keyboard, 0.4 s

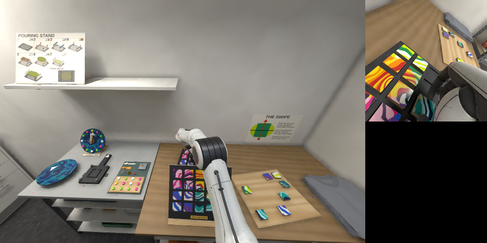R 119 757 648, -7 100 -2, 97 7 -22, 23, tips 24 36 155, 24 97 157, 9 64 89, -15 60 80, -31 59 72. Base. Camera 792, 0 50 87, 100 0 0

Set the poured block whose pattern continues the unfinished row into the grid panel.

> f7 x15
